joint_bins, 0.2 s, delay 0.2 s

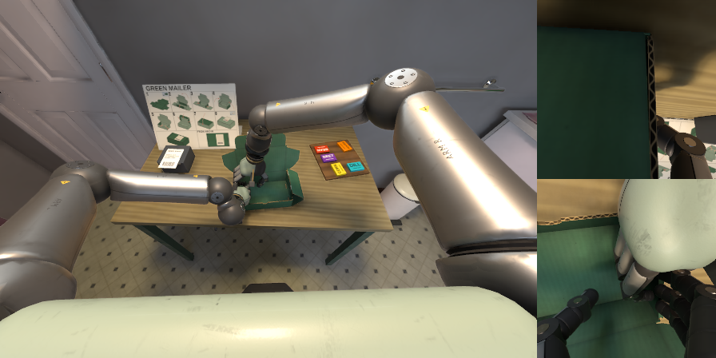R joints 97 5 -116 83 -53 13 78, 536 65 877, 0 21 -98, -4 98 21, 65, tips 0 -42 145, 23 41 148, 0 41 148, -23 42 147. L joints 70 31 -105 115 -57 -76 70, 537 108 837, 77 4 -64, -5 100 1, 5, tips 0 17 144, 23 -7 146, 0 -6 144, -23 -5 144. Torso joints 742. Base. Camera 122 0 1460, 60 -2 -80, -3 -100 0

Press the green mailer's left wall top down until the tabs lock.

128 128 128 128 128 128 128 131 128 128 128 128 135 127 128 137 127 128 121 127 128 127 127 128 128 128 128 0 128 128 128 128 128 128 128 128 128 128 128 128 129 128 128 128
